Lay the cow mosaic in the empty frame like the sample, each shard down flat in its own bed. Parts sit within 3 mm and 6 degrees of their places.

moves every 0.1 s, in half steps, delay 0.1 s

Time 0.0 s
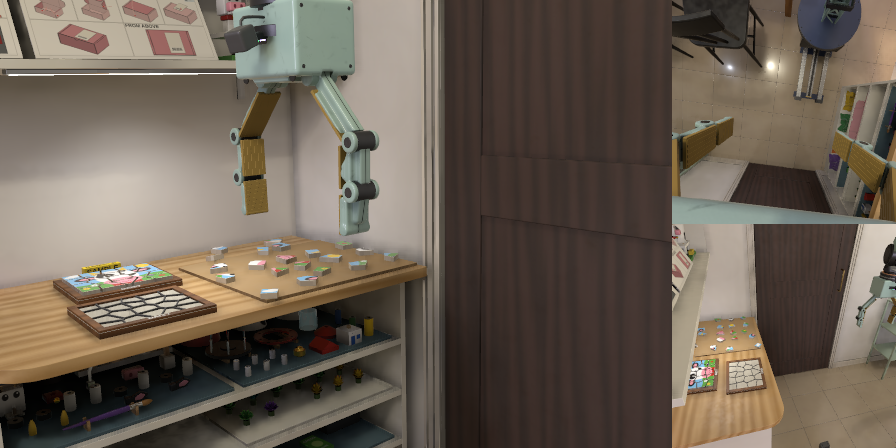C510 R490532447500600500437500578176e410365421

hold
B502500500
B509500500
B519500500
B528500500
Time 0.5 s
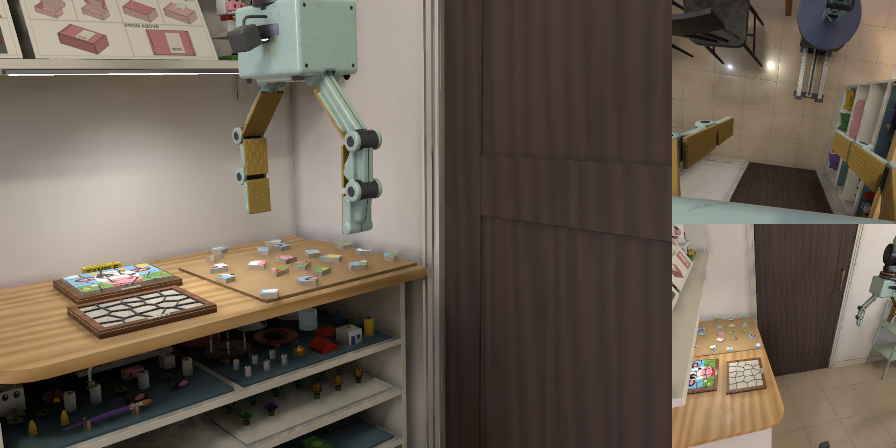C510 R493532449500600500437500578176e413365423

B537500500
B544500500
B551500500
B557500500
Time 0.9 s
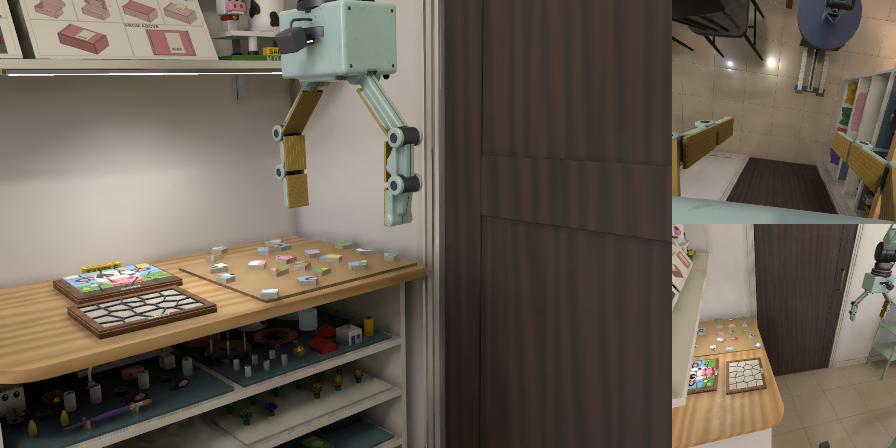C510 R507532461500600500437500578176e427365434

B561500500
B564500500
B566500500
B567500500
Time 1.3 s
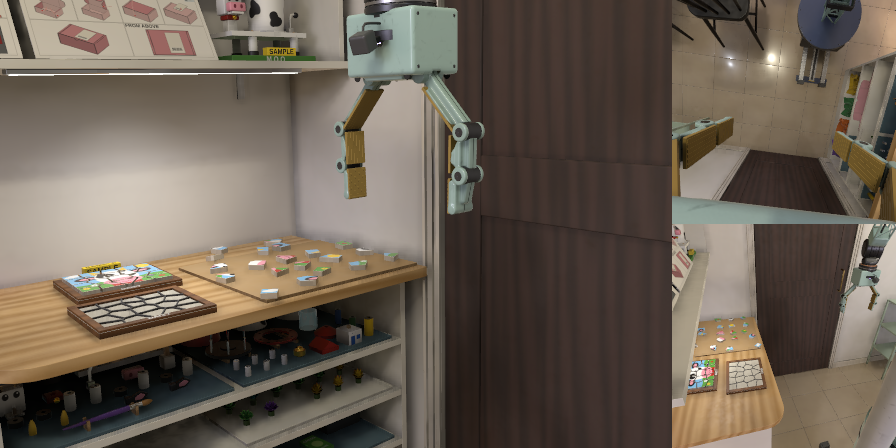C510 R528532478500600500437500578176e448365451

B566500500
B563500500
B559500501
B555500501
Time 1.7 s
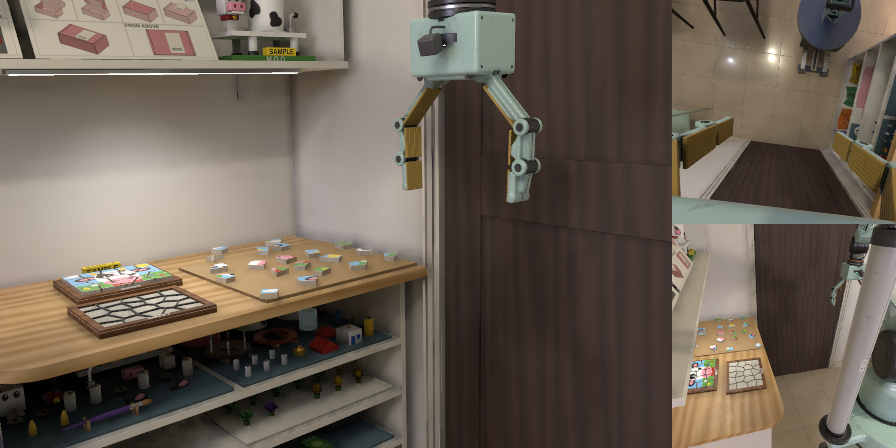C510 R549532495500600500437500578176e469365468

B549499500
B542499500
B534500500
B525501500
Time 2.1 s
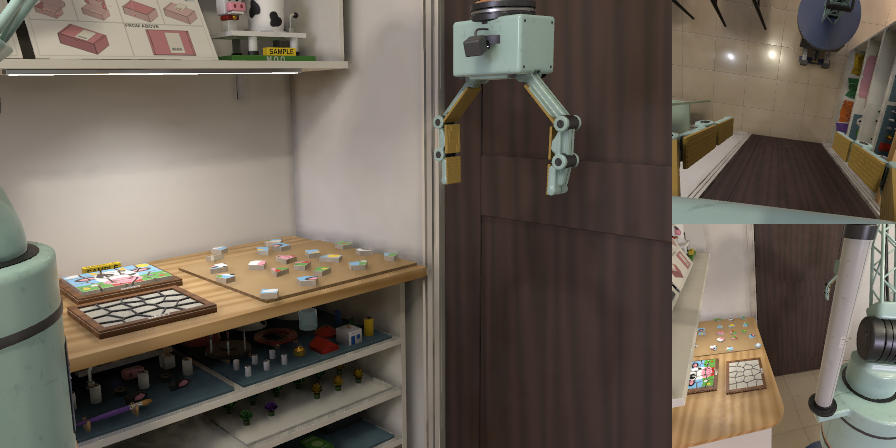C510 R565532508500600500437500578176e484365480

B516500500
B507499500
hold
hold
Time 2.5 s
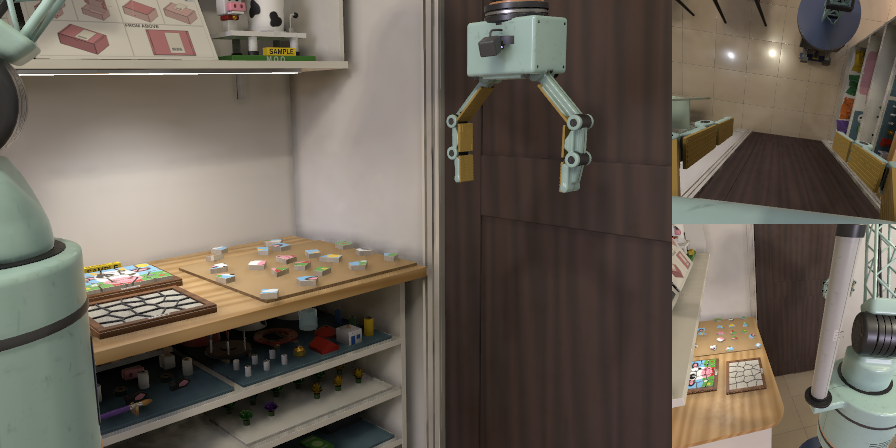C510 R567532509499600500437500578176e487365483

hold
hold
hold
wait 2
R500506500
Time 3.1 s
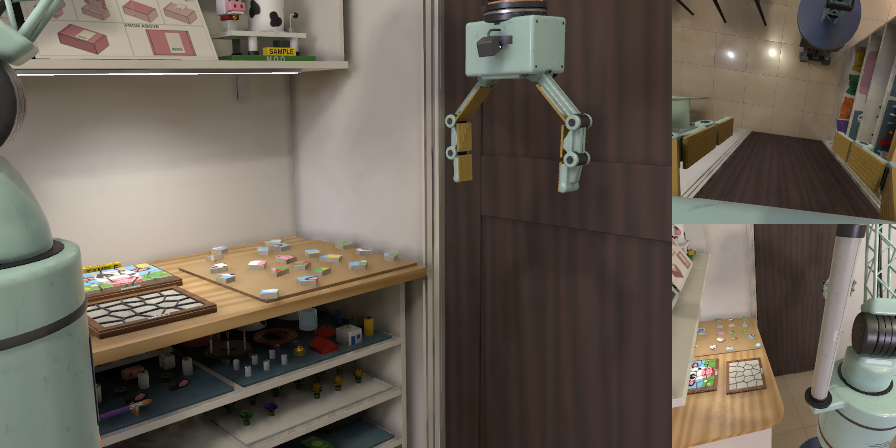C510 R567532509500600500437500578176e487365483

R500518500e500518500
R500532500e498532500
R500542500e500542500
R500548500e504544501
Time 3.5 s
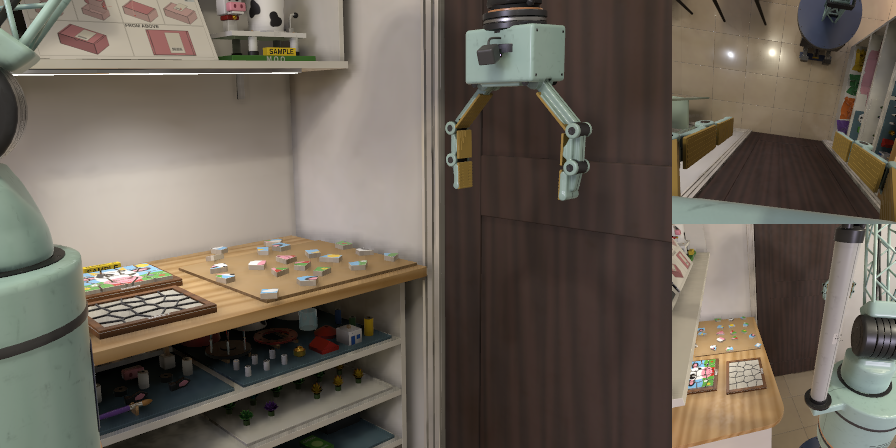C510 R567537509500600500437500578176e487371483

R500550500e504546501
R500546500e500544500
R500544500e500544500
R500544500e500542500
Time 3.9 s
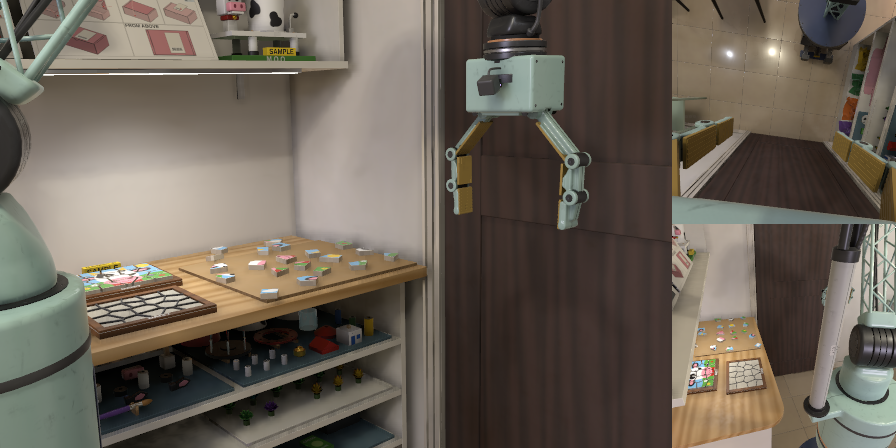C510 R567549509500600500437500578176e488381483

R500540500e498540500
R500538500e498540498
R500542500e500542500
R500544500e500542500
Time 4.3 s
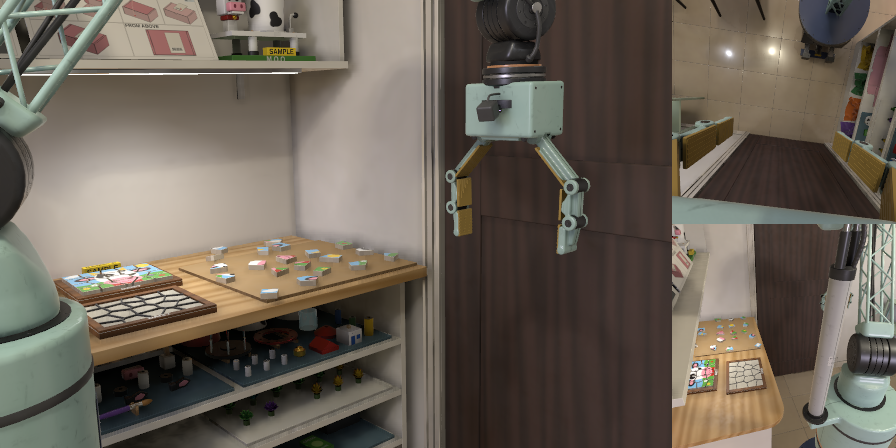C510 R567556509500600500437500578176e488389483

R500542500e500542500
R500538500e498540500
R500540500e498540500
R500538500e498540498
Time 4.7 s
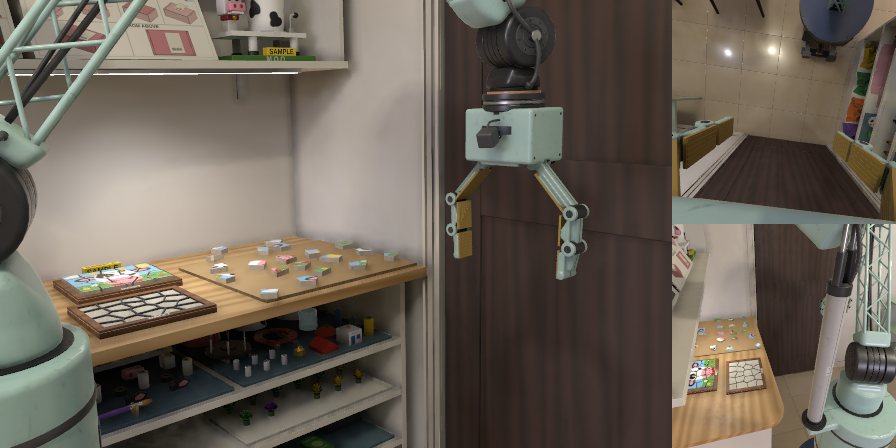C510 R567565509500600500437500578176e488398483

R500532500e494538499
R500520500e493526497
hold
R500500500
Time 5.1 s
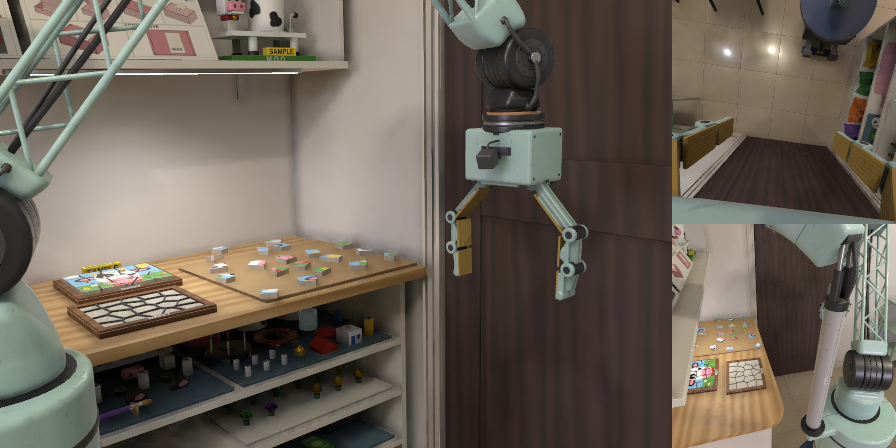C510 R567571509500600500437500578176e487404482

hold
R500502500
hold
R494498503500500500485
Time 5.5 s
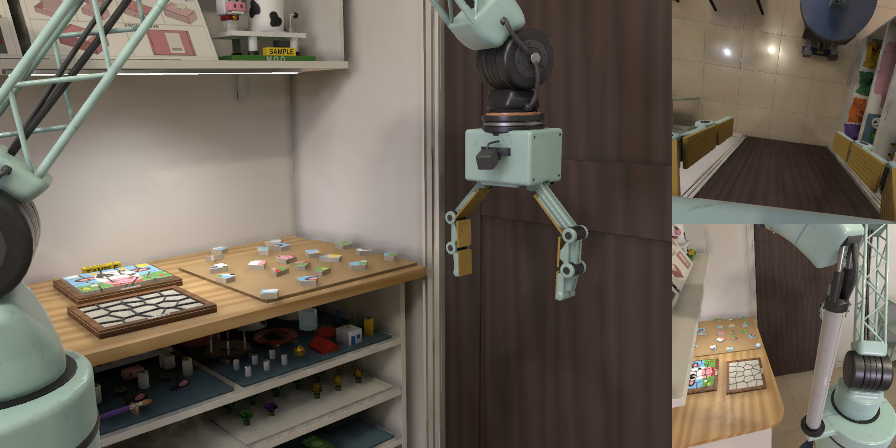C510 R567571509500600500437500578176e487404483

R480492512
R458486527500498500470
R429482547
R403484561500498500460
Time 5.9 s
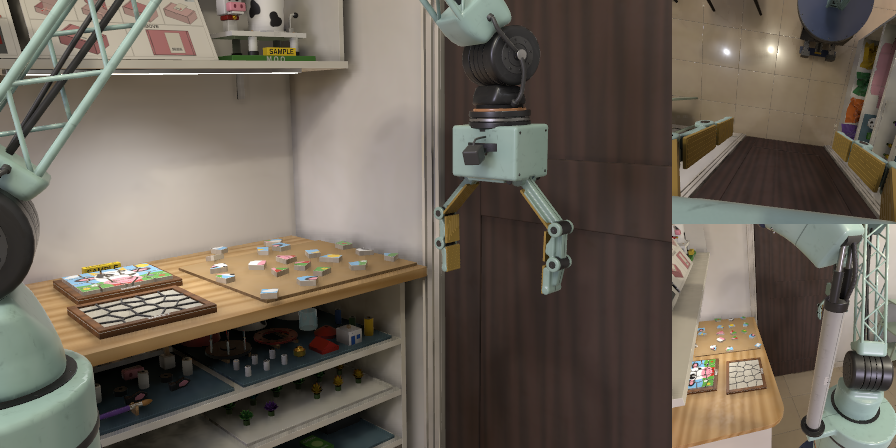C510 R558569515500600500436500577176e481400485

R388490570500496500460
R385496572500496502460
R385500572501496504460
R385500572501496504460
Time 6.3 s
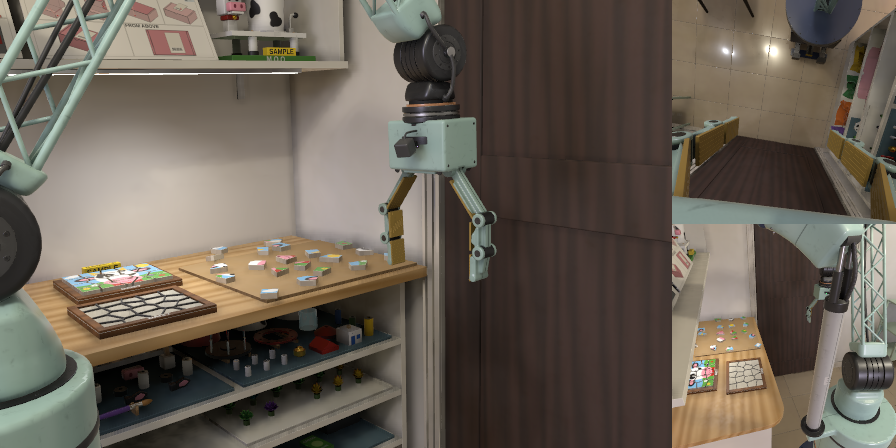C510 R531567531502600499434502576140e466393492

R385498572503496504460
R383498573503498506460
R383498573503498506466
R383500575503496506466
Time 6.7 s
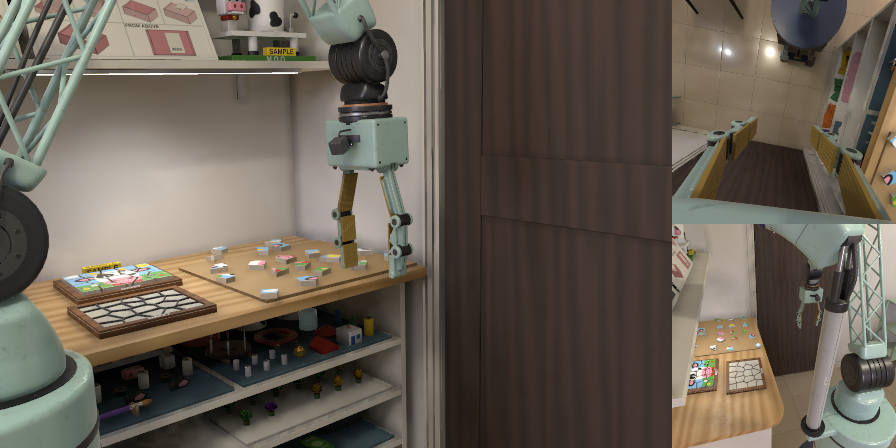C510 R510567545502600499433502575090e452389499

R385500574503496506500
R385500572503496506479
R385504572503496506500
R390508568
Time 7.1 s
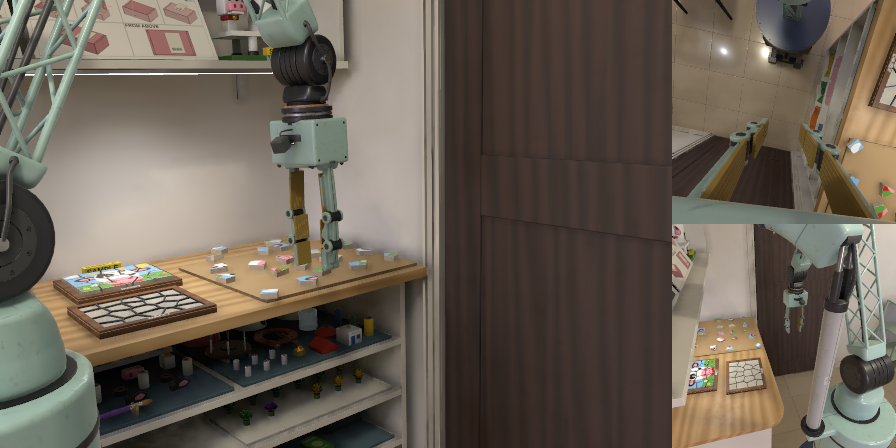C510 R485567560503600499431503573054e439387507

R407514561503498506500
R427516547
R450512531503498506500
R472508517
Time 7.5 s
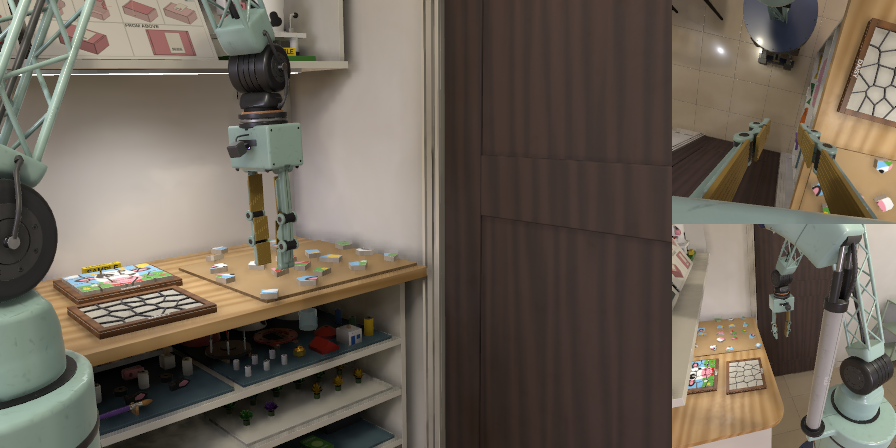C510 R469569571502600499430503572054e432388514

R489504508
hold
hold
hold
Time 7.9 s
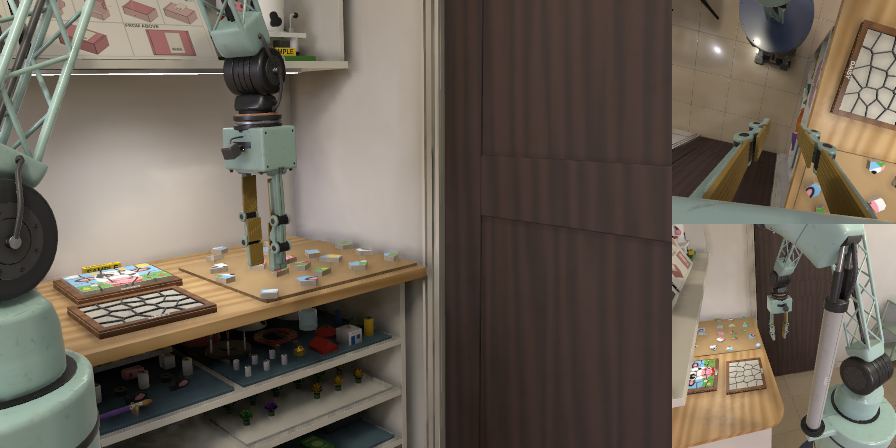C510 R468570572501600500430501572054e432388514

R505498519500488502503
R513498542500474502505
R524506579500454502500
R532516606500438500500
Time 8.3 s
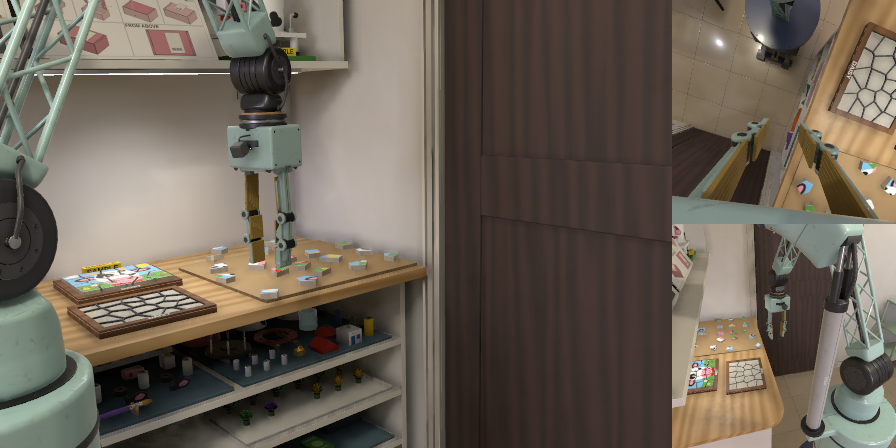C510 R471570583499600500415499552059e434391519

R538528625500428500500
R541536631502424500504
R541542631504422499500
R538544627504426499500
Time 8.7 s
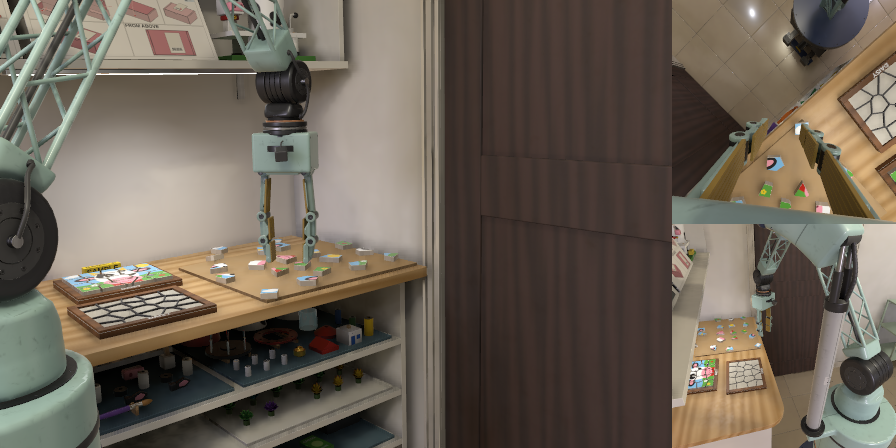C510 R479577607498600498400499505063e442405539

R533544610506436497500
R528542591506448497500
R518530560508464499500
R512520536506478499500
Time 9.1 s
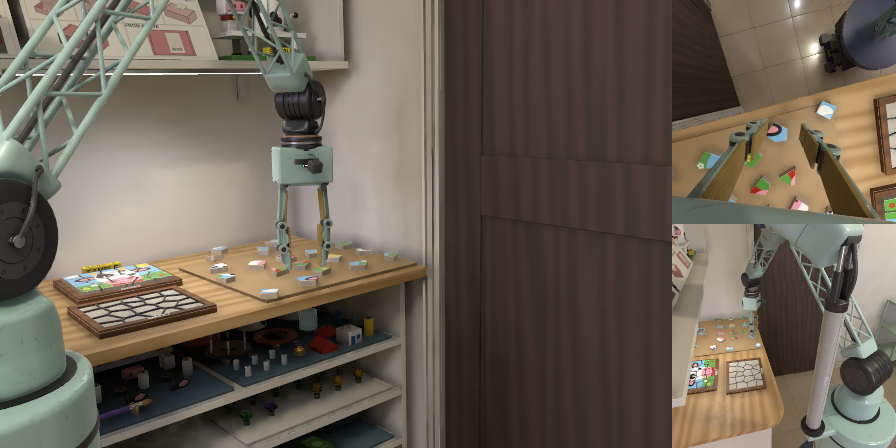C510 R484585627498600497406498467063e447418553

R507508515
R501502508506498497500
hold
hold
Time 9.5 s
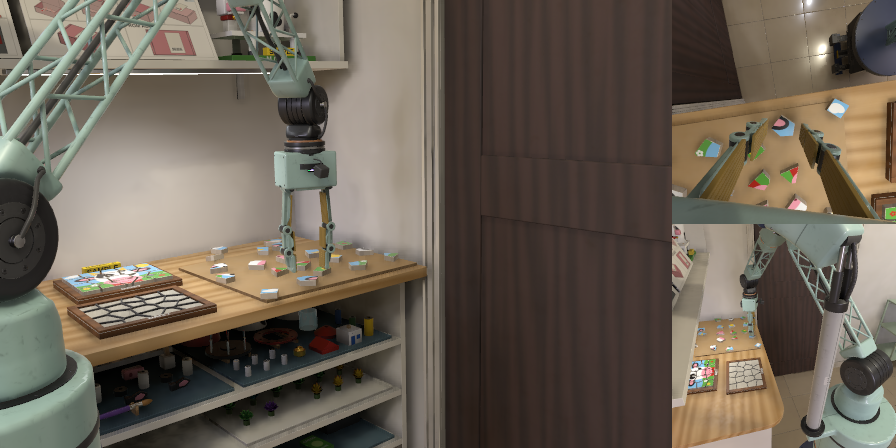C510 R485586629500600499407499462063e447419554

R502512500
R504524501
R504528501
R502522500
